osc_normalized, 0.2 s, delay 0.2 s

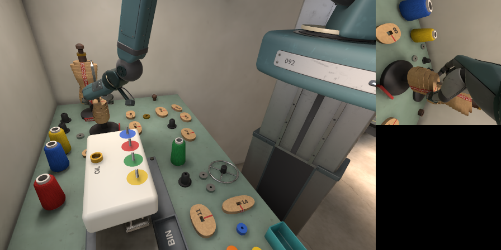R 312 -582 138, -26 -61 -75, 92 -40 1, 35, tips 15 12 124, 15 81 125, 6 44 74. Base. Camera 514 99 478, -59 -60 -54, -74 67 7

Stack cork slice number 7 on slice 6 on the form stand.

[-0.134, 0.098, -0.024, -0.309, -0.269, -0.090, -0.08, 0.000, -0.016, 0.000, 0.000, 0.016, 0.000, 0.000, 0.000, 0.000, 0.000, 0.000, 0.000]
